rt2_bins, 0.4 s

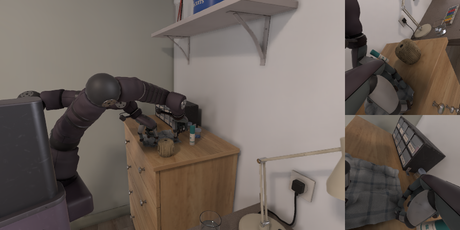R -63 -693 22, 3 2 -100, 61 -79 0, 0, tips 16 33 138, 16 51 137, 7 35 76, -9 33 67, -22 32 60. L -18 -545 22, 9 -9 -99, 73 68 1, 13, tips 15 -21 140, 16 -63 141, 7 -35 80, -9 -32 70, -22 -32 62. Camera -785 -61 410, 74 -62 -26, -64 -77 0

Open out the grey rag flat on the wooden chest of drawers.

0 128 127 127 129 127 124 236 127 116 131 126 139 133 128 128 131 128 128 130 128 128 130 126 125 126 128 128 116 224 128 128 128 128 128 128 128 128 128 128 128 128 128 128 128
